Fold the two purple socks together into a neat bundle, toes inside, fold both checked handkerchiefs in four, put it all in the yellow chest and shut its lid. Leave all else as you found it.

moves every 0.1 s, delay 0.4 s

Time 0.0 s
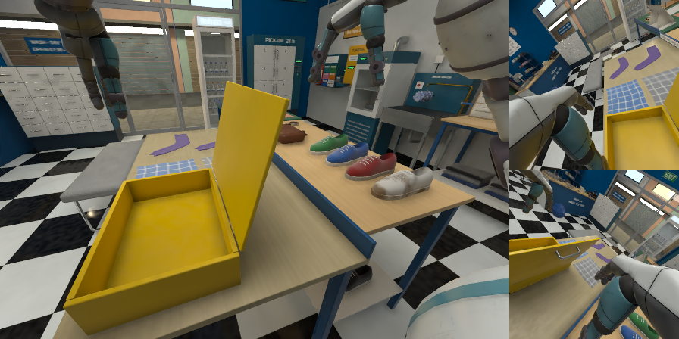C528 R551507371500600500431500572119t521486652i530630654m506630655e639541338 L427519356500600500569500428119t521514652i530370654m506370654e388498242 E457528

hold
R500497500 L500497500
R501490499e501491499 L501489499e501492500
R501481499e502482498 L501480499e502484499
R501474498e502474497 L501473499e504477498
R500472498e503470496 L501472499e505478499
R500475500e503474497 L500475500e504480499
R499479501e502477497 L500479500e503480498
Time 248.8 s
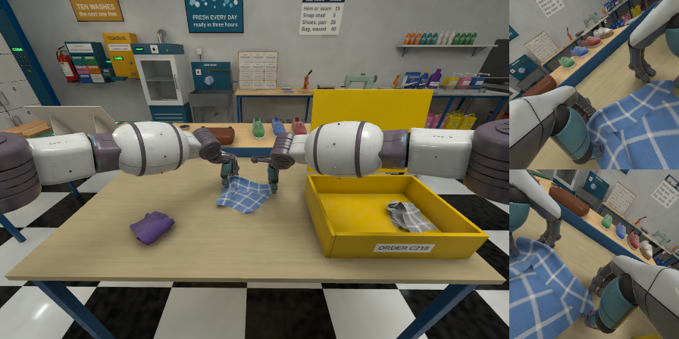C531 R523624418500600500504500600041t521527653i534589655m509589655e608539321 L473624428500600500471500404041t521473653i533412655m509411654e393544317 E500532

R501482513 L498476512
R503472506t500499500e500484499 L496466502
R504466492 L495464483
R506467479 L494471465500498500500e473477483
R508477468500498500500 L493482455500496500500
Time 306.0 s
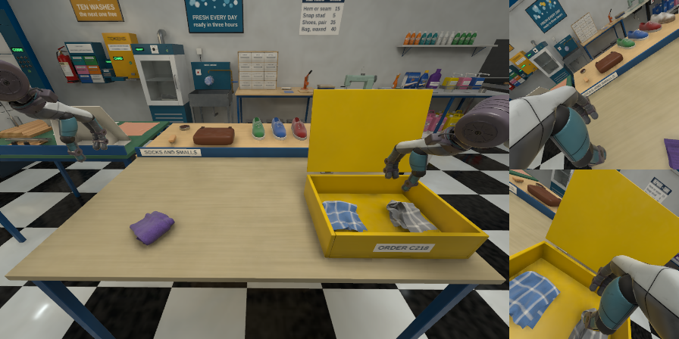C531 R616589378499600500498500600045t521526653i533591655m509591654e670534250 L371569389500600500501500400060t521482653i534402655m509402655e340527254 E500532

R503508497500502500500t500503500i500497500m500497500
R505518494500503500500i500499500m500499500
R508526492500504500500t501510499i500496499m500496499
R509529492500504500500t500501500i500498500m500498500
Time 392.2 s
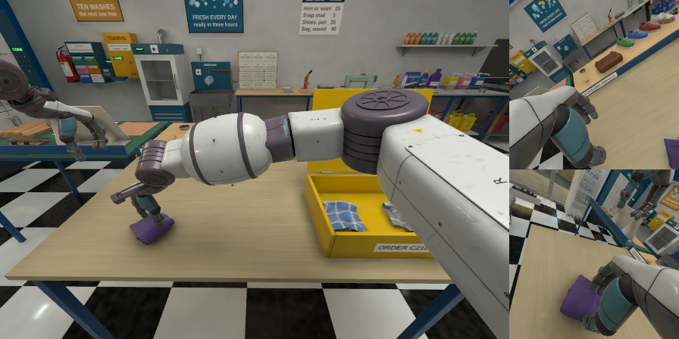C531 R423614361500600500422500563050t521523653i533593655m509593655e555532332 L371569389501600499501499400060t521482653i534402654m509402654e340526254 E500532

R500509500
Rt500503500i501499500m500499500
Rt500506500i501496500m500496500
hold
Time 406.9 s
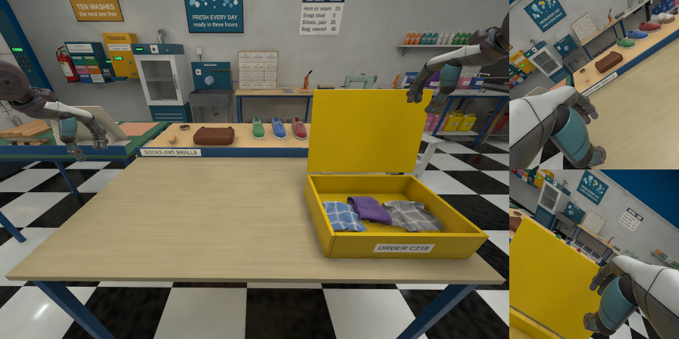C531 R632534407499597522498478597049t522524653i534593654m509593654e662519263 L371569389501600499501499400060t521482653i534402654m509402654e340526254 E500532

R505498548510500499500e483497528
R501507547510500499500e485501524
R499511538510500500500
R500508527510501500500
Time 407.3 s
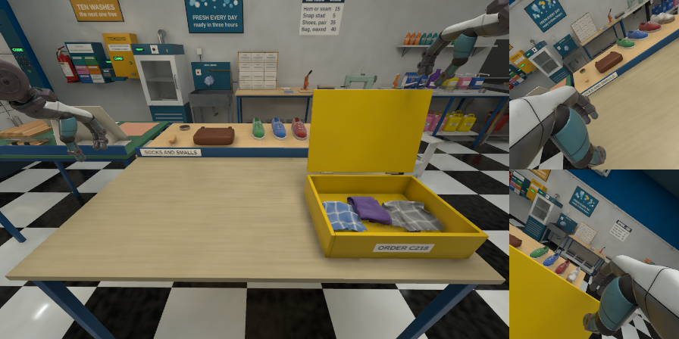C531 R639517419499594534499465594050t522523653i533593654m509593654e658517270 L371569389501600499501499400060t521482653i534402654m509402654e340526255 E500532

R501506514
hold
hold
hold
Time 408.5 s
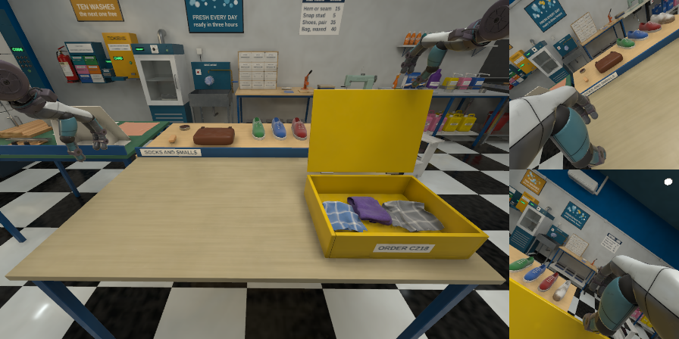C531 R640522439499587549500451587050t522523653i534593654m509593654e651519281 L371569389501600499501499400060t521482653i534402654m509402654e340526254 E500532

R500521495
R500517495t500501500i500499500m500498500
R500509495501500500500t500505500i500495500m500495500
R500503494t500508500i500492500
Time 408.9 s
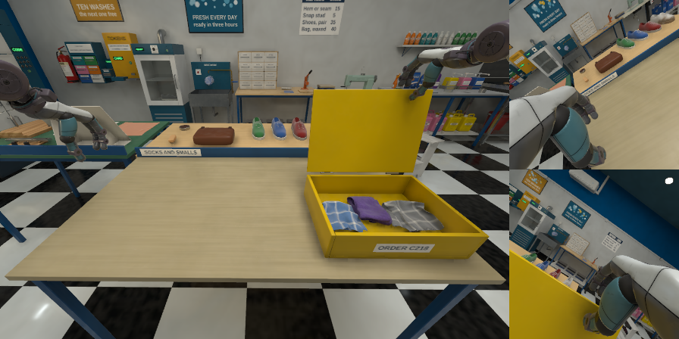C531 R640532436499587550499450587050t522523653i534593654m509593654e655523277 L371569389501600499501499400060t521482653i534402654m509402654e340526254 E500532

R500499489t500504500i500496500m500495500
R499497484501500500500t500503500i500495500m500495500
R500496478t500503500
R501495473501500500500i501500500m500497500
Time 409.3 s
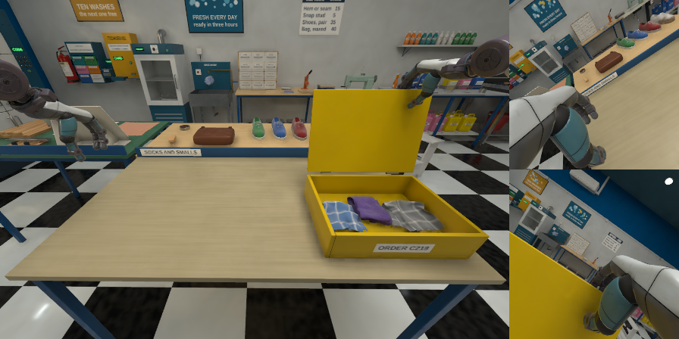C531 R640538434499586550499450586044t522525653i534590654m509590654e658526274 L371569389501600499501499400060t521482653i534402654m509402654e340526254 E500532

R501497468501499500500t499500500i500498500m500499500e514503472
R500499465501499500500t500505499i499495499m500497499
R500500462501500500500t501511498i499492499m500494498
R500502460502500501500t501512497i499492498m500494498
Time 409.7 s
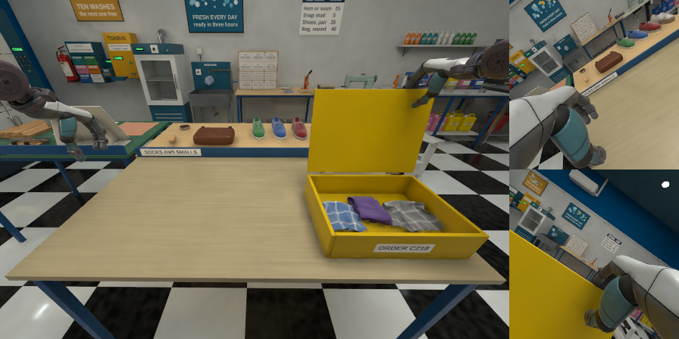C531 R640536426500586552499448586035t522530653i534586655m509584654e661527268 L371569389501600499501499400060t521482653i534402654m509402654e340526254 E500532

R501506458t501509498i499493499m500494499
R501509456501499500500t499493502i500504501m500504502
R500512455502499500500t499490503i501506502m500507502
R501515455i501506501
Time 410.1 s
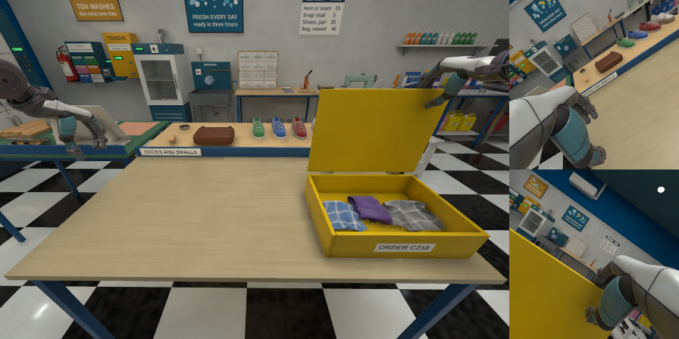C531 R640535412500584554499446584023t522538652i533581654m509580653e668529255 L371568389501600499501499400060t521482653i534402654m509402654e340525254 E500532

R501518457501500501500m500504500
R500521458502500501500m500499500
R500525460503499500500
R500527461504499500500i500499500
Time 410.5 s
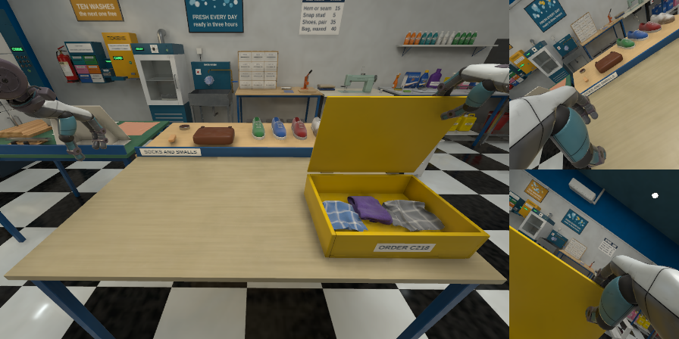C531 R640539393500582557499443582029t522535653i534584655m509584655e673537238 L371568389501600499501499400060t521482653i534402654m509402654e340525254 E500532

R501530464504500501500i500498500
R500532465505500501500e498518456 Le500500501
R500535468505499500500e496519457
R500536470505499500500e494519462
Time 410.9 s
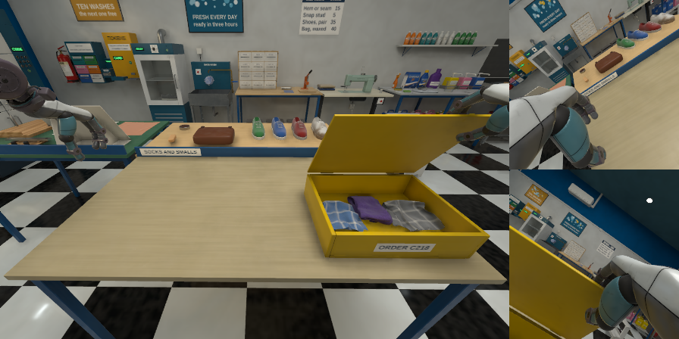C531 R641548376500580560498440580032t521533653i534585655m509584655e676544219 L371568389501600499501499400060t521482653i534402654m509402654e340525254 E500532

R501537474504500501500e494518465
R501536478504500501500e493522470
R500534482504499500500e492524477
R500531485504499500500t500502500
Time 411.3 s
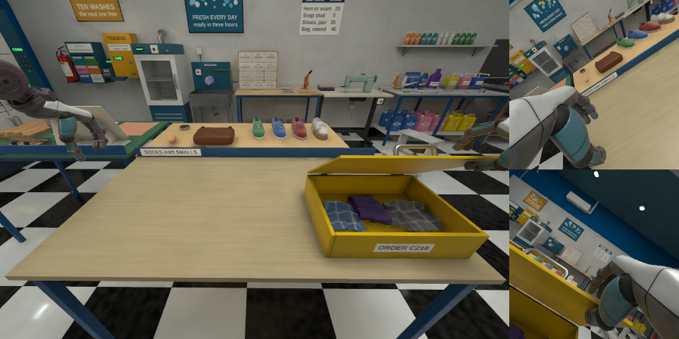C531 R641562362500575566499434575032t522532654i534583655m509584655e676552201 L371569389501600499501499400060t521482653i534402654m509402654e340526254 E500532

R500532487503500500500
R500529489503500500500e492521486
R500526491503500500500t499501499e493516488
R500524493t499501499e494515490
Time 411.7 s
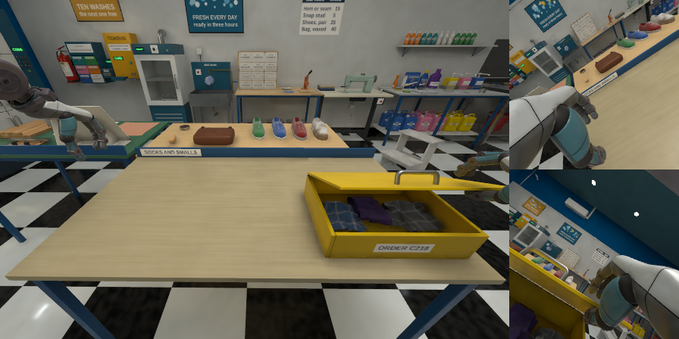C531 R641578352499570571499429570031t522532654i534583655m509584655e672564186 L371569389501600499501499400060t521482653i534402654m509402654e340526254 E500532

R500522495502500500500e494516493
R501520496502500500500e494515494
R501517497502499500500e495512495
R501514497e495512496
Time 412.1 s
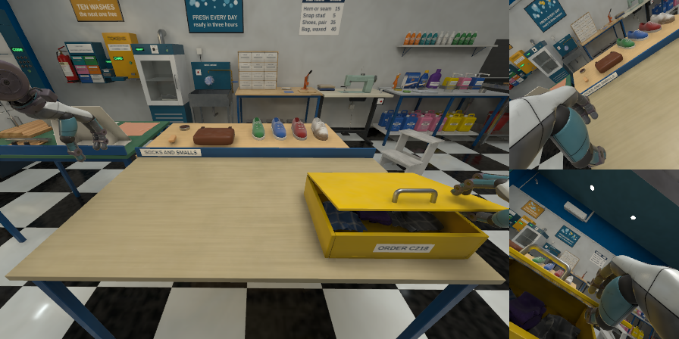C531 R641588349500567574499426567030t521533653i534583655m509584655e669571181 L371569389501600499501499400060t521482653i534402654m509402654e340526254 E500532

R500511498501500501500e496510497
R499507499t500501500e498505499
R499503500500500500500
hold
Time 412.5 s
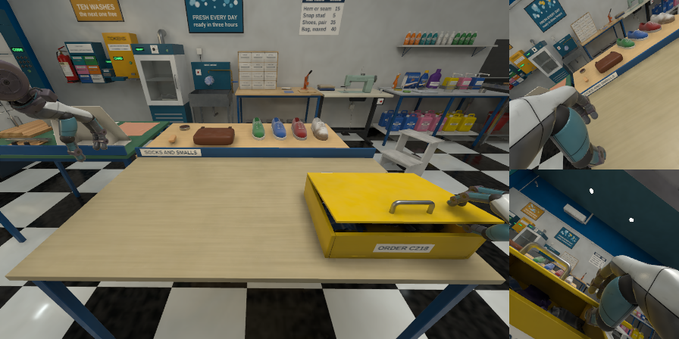C531 R641595347499565576499424565030t521533653i534583655m509584655e667578178 L371569389501600499501499400060t521482653i534402654m509402654e340526254 E500532

hold
R500500495
R500500491
R500501489
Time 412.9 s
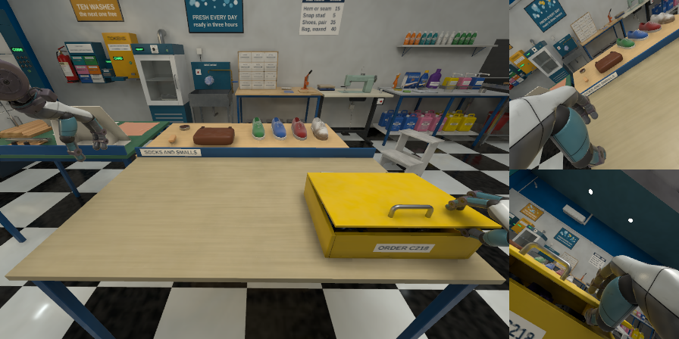C531 R641598347499564576499424564031t521532653i534583655m509584655e665581178 L371569389501600499501499400060t521482653i534402654m509402654e340526254 E500532

R500501491
R500502493t501502501
R500503493
R500504492
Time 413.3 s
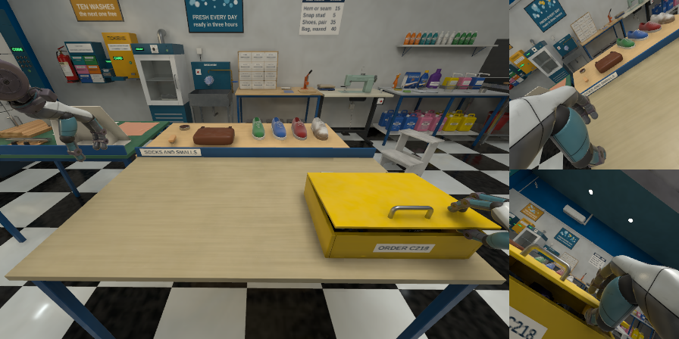C531 R641598345499564576499424564031t521532653i534583655m509584655e665581176 L371569389501600499501499400060t521482653i534402654m509402654e340526254 E500532

R500503490
R500501487t500498500
R500499484
R500490485t500497500
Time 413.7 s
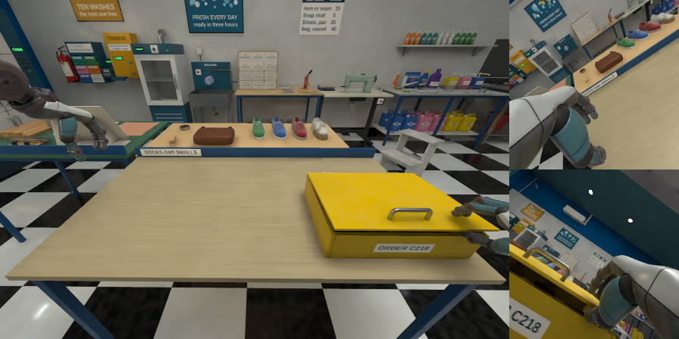C531 R641599341499564576499424564029t522535654i534583655m509584655e663581172 L371569389501600499501499400060t521482653i534402654m509402654e340526254 E500532

R500480488
R500476494497500500500
R500477500493500500500e515450505
R499477504491500500500e516445512
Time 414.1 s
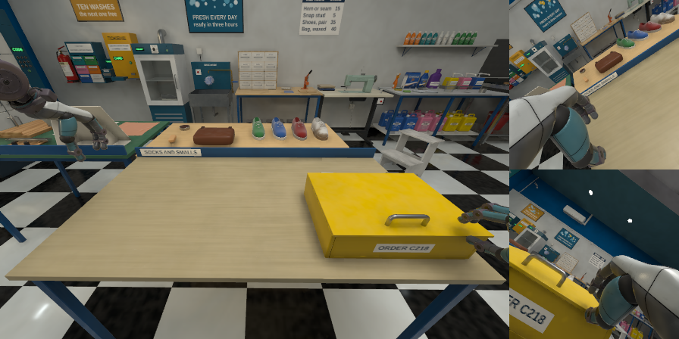C531 R641599336499565576499424565030t522534654i534583655m509584655e661581167 L371569389501600499501499400060t521482653i534402654m509402654e340526254 E500532

R500477505491500500500e513448513
R500476506491500500500t500497500i500503500m500503500e511451514 Le500499499
R500475509491500500500t500494500i500507500m500507500e509456517
R500475512491500500500t500491500i500510500m500509500e508460520
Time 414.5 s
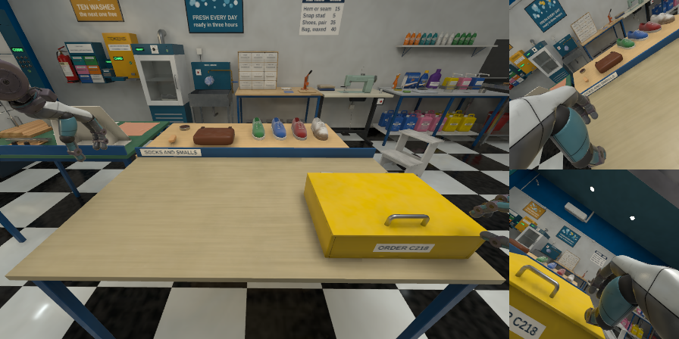C531 R641589334499569572499428569031t522532654i534583655m509584655e664568165 L371569389501600499501499400060t521482653i534402654m509402654e340526254 E500532

R500475513491500500500t500489500i500511500m500510500e507467519
R500474516490501500500t500489500i500511500m500511500e507474524
R500471520488501500500t500489500i500510500m500511500e508478532
R500472522486500500500t500489500i500510500m500511500
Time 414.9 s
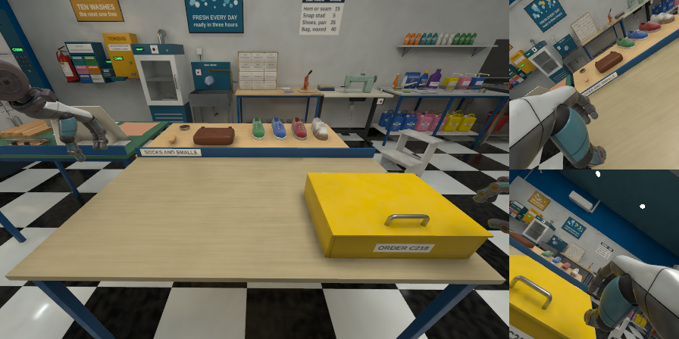C531 R641579336499578563499437578040t522528654i534588655m509589655e669547171 L371569389501600499501499400060t521482653i534402654m509402654e340526254 E500532

R499474521484500500500i500508500
R499481515485500500500t500495499
R499490507
hold
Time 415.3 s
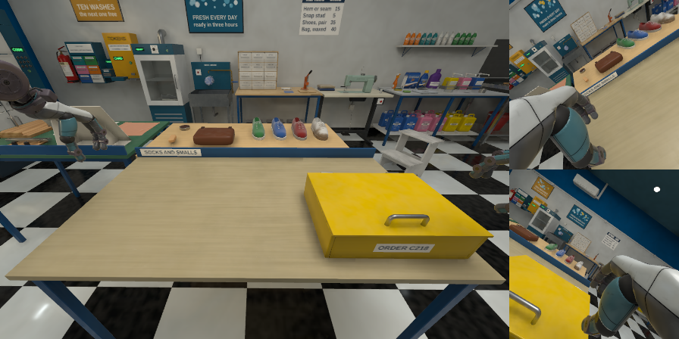C531 R641569343499587549499451587068t521514654i534602655m509602655e672535181 L371569389501600499501499400060t521482653i534402654m509402654e340526254 E500532

R500499499500500500500
hold
hold
hold
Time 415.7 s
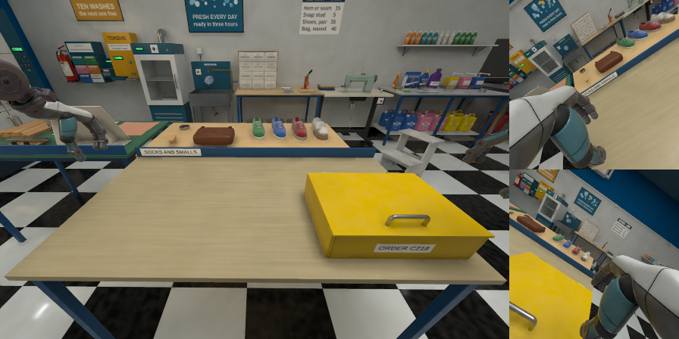C531 R641563347499594535499465594080t521508653i534608655m509608655e675534195 L371569389501600499501499400060t521482653i534402654m509402654e340526254 E500532

hold
hold
hold
hold
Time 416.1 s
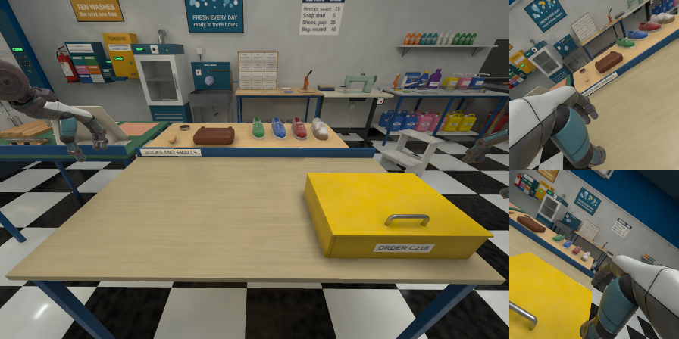C531 R641563347499594534499466594080t521508653i534608655m509608655e675534195 L371569389501600499501499400060t521482653i534402654m509402654e340526254 E500532

hold
hold
hold
hold
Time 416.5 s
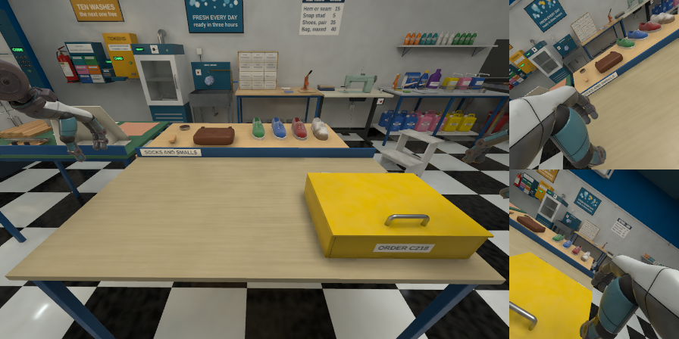C531 R641562347499594535499465594080t521508653i534608655m509608655e675534196 L371569389501600499501499400060t521482653i534402654m509402654e340526254 E500532

hold
hold
hold
hold
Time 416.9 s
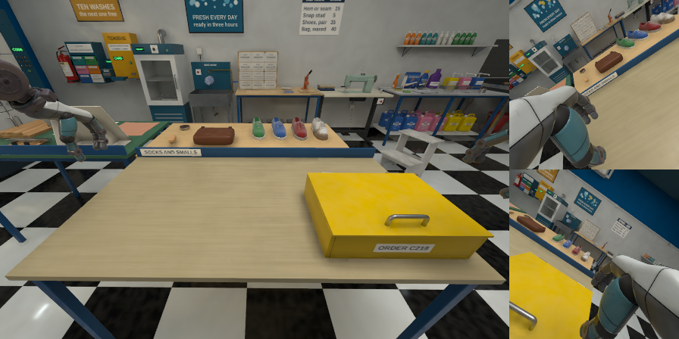C531 R641563347499594535499465594080t521508653i534608655m509608655e675534195 L371569389501600499501499400060t521482653i534402654m509402654e340526254 E500532

hold
hold
hold
hold
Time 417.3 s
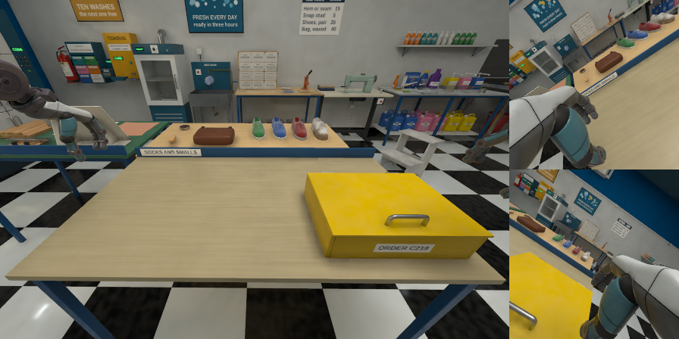C531 R641563347499594535499465594080t521508653i534608655m509608655e675534195 L371569389501600499501499400060t521482653i534402654m509402654e340526254 E500532

done
